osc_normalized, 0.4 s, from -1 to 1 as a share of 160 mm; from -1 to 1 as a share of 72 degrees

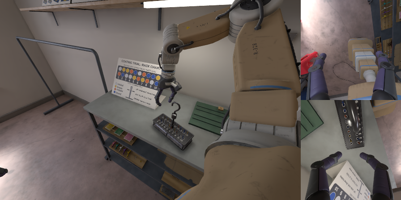R 360 -445 981, 0 0 -100, 29 96 0, 46, tips 0 -31 146, 0 31 146. L 400 178 1058, 0 0 -100, 0 -100 0, 126, tips 0 75 146, 0 -74 147. Base. Head -45 36. Camera 88 -63 1333, 57 -57 -59, -71 -71 0

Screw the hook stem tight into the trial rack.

[0.011, -0.010, 0.011, 0.000, 0.000, 0.000, 0.26, 0.000, 0.000, 0.000, 0.000, 0.000, 0.000, 0.000, 0.000, 0.000, 0.000, 0.000, 0.000, -1.00, 0.000, 0.000, 0.000, 0.000, 0.000, 0.000, 0.000, 0.000, 0.000, 0.000, 0.000]
